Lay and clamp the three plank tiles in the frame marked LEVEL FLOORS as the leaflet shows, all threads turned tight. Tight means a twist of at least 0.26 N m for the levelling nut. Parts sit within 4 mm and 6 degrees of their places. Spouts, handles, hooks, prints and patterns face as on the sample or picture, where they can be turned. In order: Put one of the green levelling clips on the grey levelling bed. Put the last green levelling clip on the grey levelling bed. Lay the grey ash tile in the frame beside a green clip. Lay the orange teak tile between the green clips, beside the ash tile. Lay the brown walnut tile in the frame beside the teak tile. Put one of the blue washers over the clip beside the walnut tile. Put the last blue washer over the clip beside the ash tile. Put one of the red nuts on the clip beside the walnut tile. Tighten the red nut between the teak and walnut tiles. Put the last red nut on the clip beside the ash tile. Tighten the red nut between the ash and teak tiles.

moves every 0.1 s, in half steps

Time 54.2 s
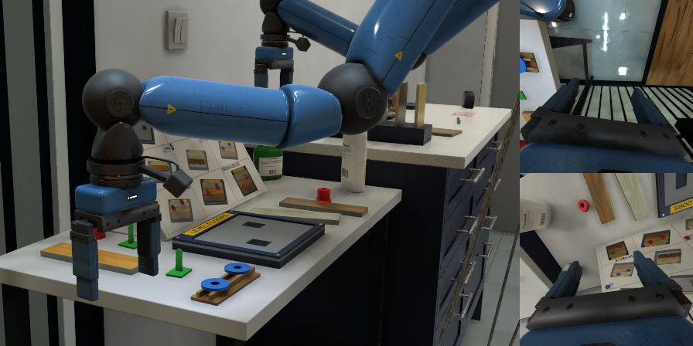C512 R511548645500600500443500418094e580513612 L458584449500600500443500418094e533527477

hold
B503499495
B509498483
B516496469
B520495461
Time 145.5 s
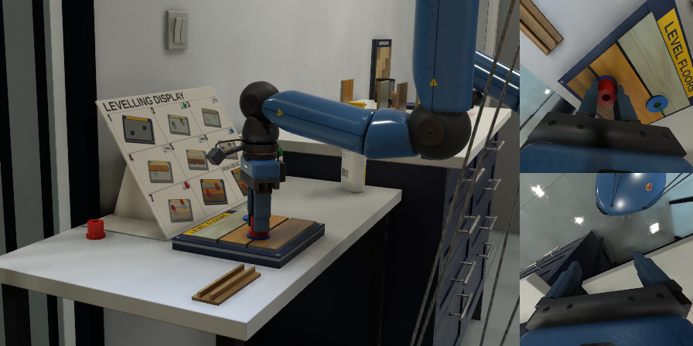C512 R606574625500600500433500426094e658537569 L503595546500600500483500599030e572541507

L501500499500598500500
L503500500500560500500
L500500500500522500500
L500500500
hold
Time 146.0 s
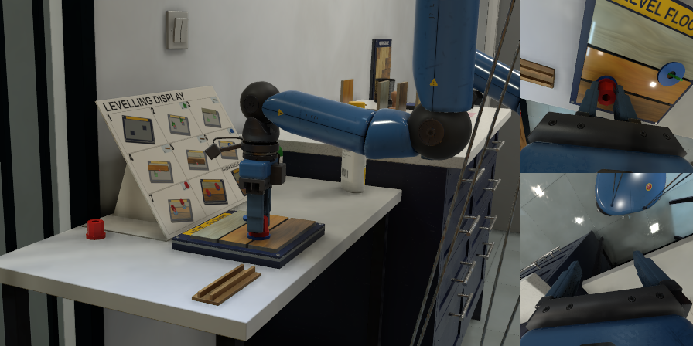C512 R606574625500600500433500426094e658537569 L503595546500600500531500595030e572541507

L500500500500498500510
L500500500500494500509
L500500500500482500500
L500500500500446500500
L500500500500410500500
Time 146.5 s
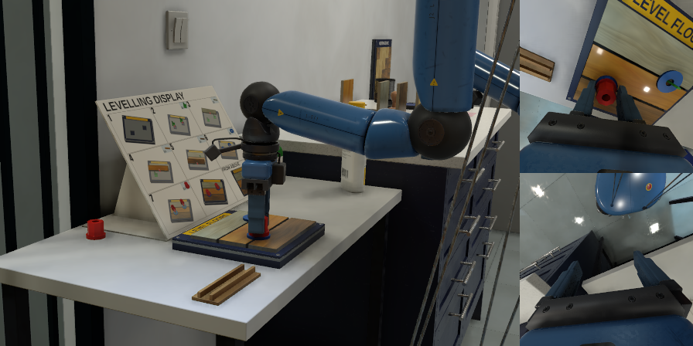C512 R606574625500600500433500426094e658537569 L503595546500600500510500599039e572541507

L500500500500396500500
L500500500500394500500
L500500500500394500500
L500498500500394500500
L500498500500392500500
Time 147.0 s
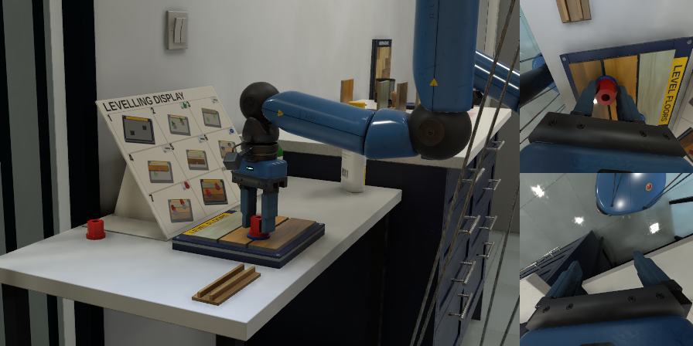C512 R606574625500600500433500426094e658537569 L503595546500600500421500561039e572541507

L500500500500392500500
L500500500500392500500
L500500500500392500500
L500500500500394500500
L500500500500394500500
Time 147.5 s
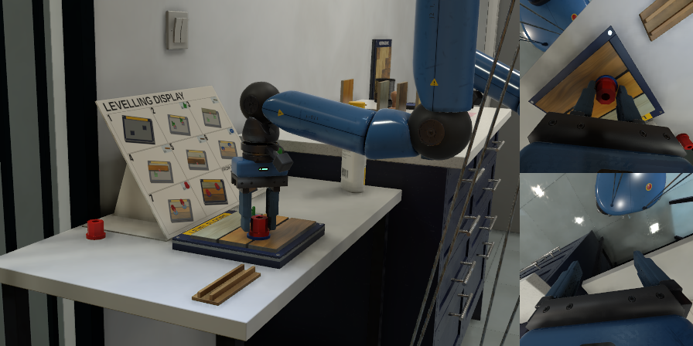C512 R606574625500600500433500426094e658537569 L503595546500600500407500463039e572541507

L500500500500392500500
L500498500500392500500
L500498500500394500500
L500500500500392500500
L500500500500392500500
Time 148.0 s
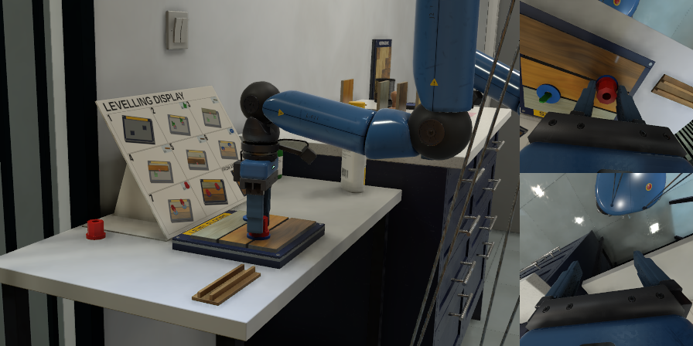C512 R606574625500600500433500426094e658537569 L503595546500600500485500401039e572541507

L500500500500394500500
L501500499500394500500
L501500499500392500500
L500498500500392500500
L500498500500394500500
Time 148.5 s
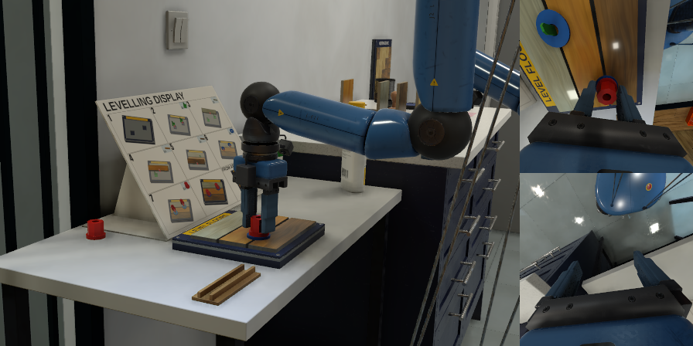C512 R606574625500600500433500426094e658537569 L503595546500600500577500437039e572541507

L500500500500392500500
L500500500500392500500
L500500500500394500500
L500500500500400500495
L500500500500432500500
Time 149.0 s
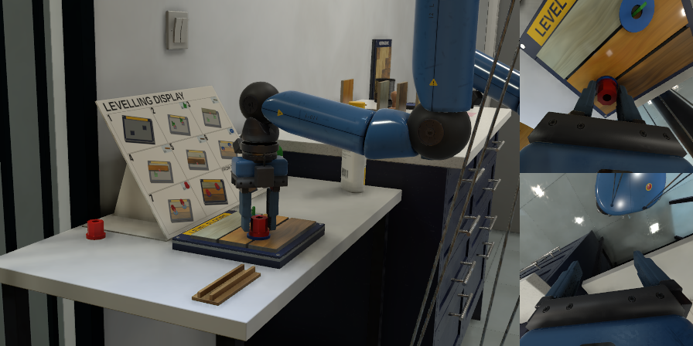C512 R606574625500600500433500426094e658537569 L503595546500600500595500532039e572541507

L500498500500470500495
L500498500500490500495
L500500500501504501500
L500500500501544501495
L500500500500584500500
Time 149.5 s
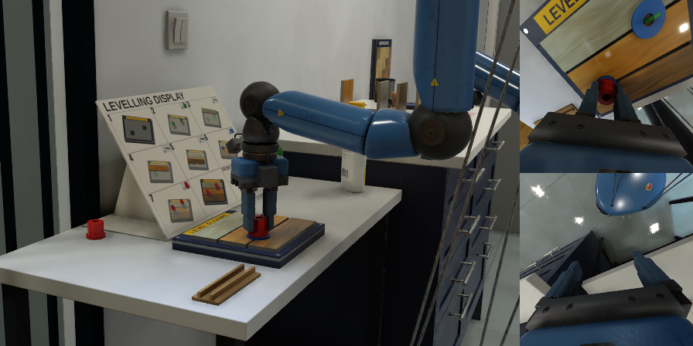C512 R606574625500600500433500426094e658537569 L503595546500600500595500532030e572541507

L500500500500602500495
L500500500500606500504
L500500500500606500500
L499500499499606501500
L499500499500606500500
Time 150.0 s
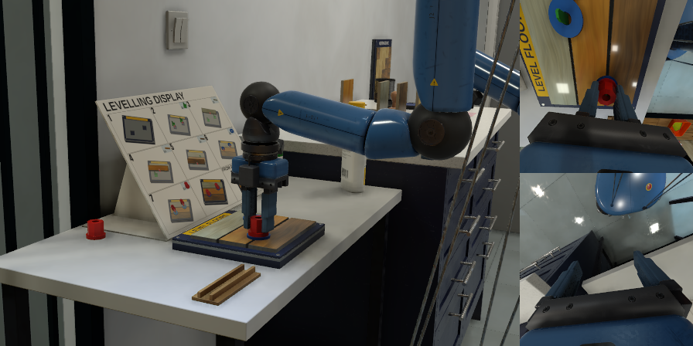C512 R606574625500600500433500426094e658537569 L503595546500600500578500437030e572541507

L500500500500606500500
L500500500500604500500
L499502501500604500500
L499502501500606500500
L499502501500608500500
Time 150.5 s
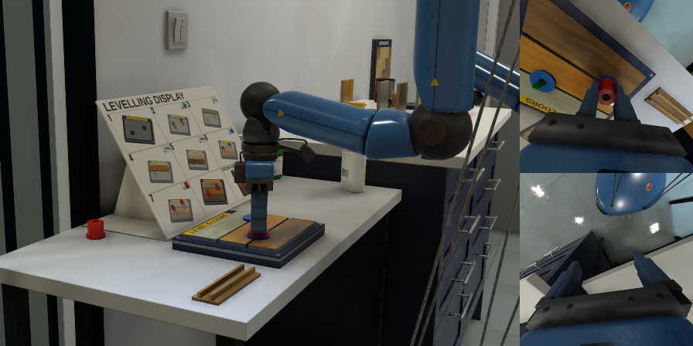C512 R606574625500600500433500426094e658537569 L503595546500600500489500401029e572541507

L499502501500608500500
L500502500500610500500
L503502500500612500504
L503502500500606500504
L500500500500584500500
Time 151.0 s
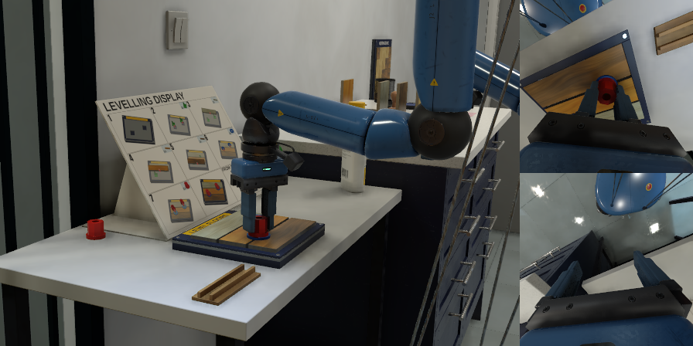C512 R606574625500600500433500426094e658537569 L503595546500600500410500457030e572541507

L500500500500556500504
L499500501500532500504
hold
L500500500
hold
hold
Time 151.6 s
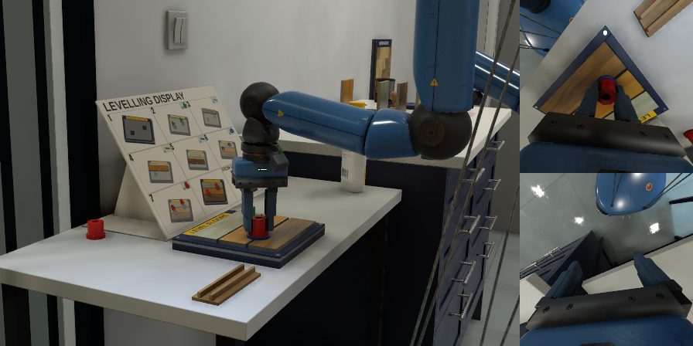C512 R606574625500600500433500426094e658537569 L503595546500600500402500480031e572541507

hold
L500500500500502500511
hold
hold
hold
L500488500
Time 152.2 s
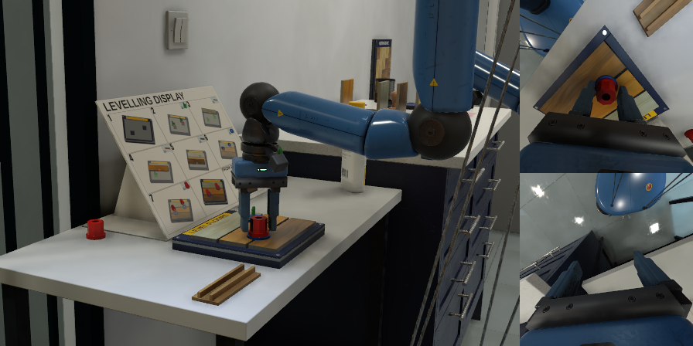C512 R606574625500600500433500426094e658537569 L503595546500600500402500481042e572541507

L500468500
L485458493
L456458478
L445468473500500500503
L452484477
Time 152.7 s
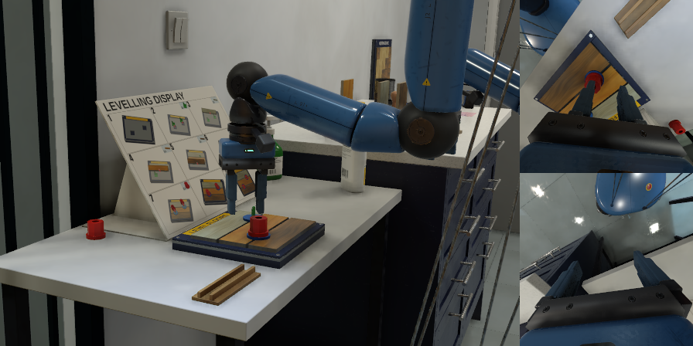C512 R607574625500600500433500426094e658537569 L495586543500600500402500481042e567541509

L469494486
L487498493
hold
hold
hold
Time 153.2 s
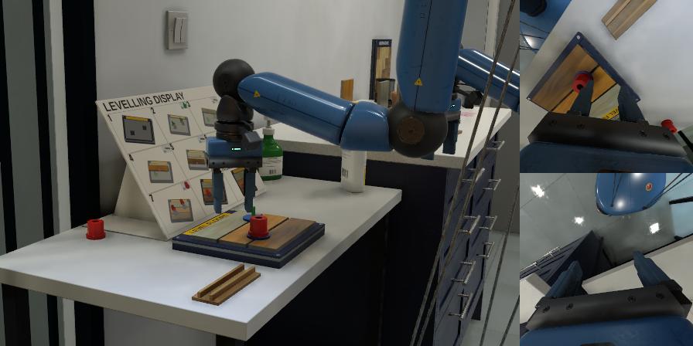C512 R606574625500600500433500426094e658537569 L491585541500600500402500481045e564541511

hold
hold
B503501495
B511505483
B520511469
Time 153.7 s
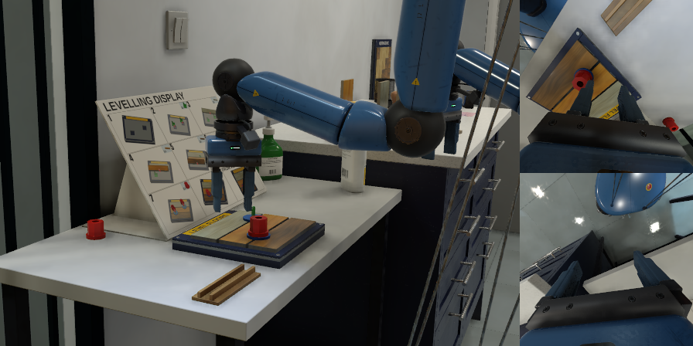C512 R607574626500600500431500428094e657537569 L490585544500600500401500484045e561541512

B526514459
B527514458
B523512465
B514508479
hold
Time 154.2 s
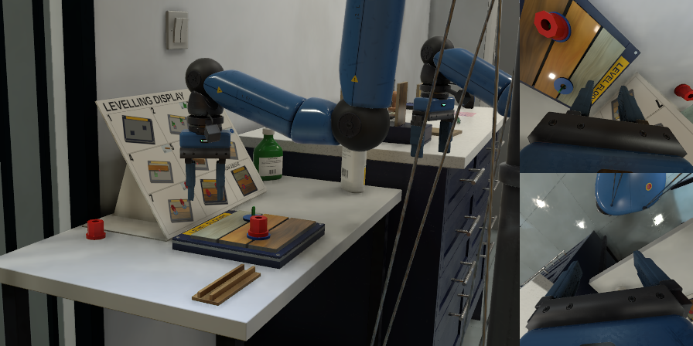C512 R603574632501600500422500438094e647537567 L476586566501600500400501497045e545541524

hold
hold
hold
hold
hold
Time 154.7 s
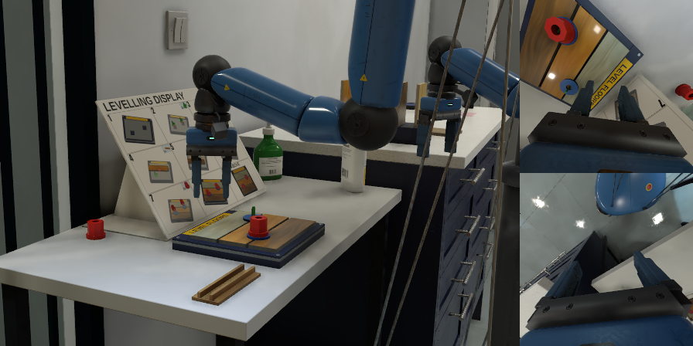C512 R606574630500600500422500438094e648537567 L479584565500600500400500497045e546541524

hold
hold
hold
hold
L483498489
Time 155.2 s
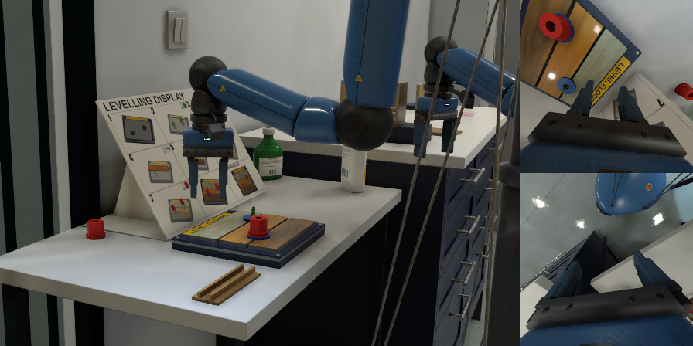C512 R605574631500600500422500438094e648537567 L478585565500600500400500497045e545541524

L458498477500502500500
L435500468501504499500
L421502462503506500500
L414504461506506500500
L413506465508506500500
